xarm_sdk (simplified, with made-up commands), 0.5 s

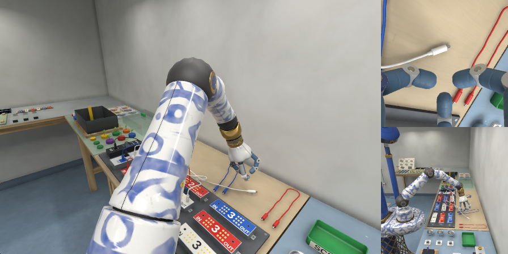R 620 164 91, 27 -30 -91, -1 -95 31, 21, tips 0 -19 132, 16 9 133, -16 9 133. Base. Camera 46 -135 538, 62 69 -37, 75 -66 1
arm.set_servo_cartesian([619.9, 164.1, 91.3, 161.2, -15.3, 4.5])
arm.set_gripper_position(125)
arm.move_thumb(0.0, -18.5, 132.5)
arm.move_index(16.2, 9.1, 132.9)
arm.move_middle(-15.8, 9.1, 132.8)
base.move(0.0, 0.0, 0.0)

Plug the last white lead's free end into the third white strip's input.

arm.set_servo_cartesian([644.9, 152.6, 26.5, 166.1, -23.3, -14.5])
arm.set_gripper_position(124)
arm.move_index(16.5, 9.2, 133.1)
base.move(0.1, 0.2, 0.0)
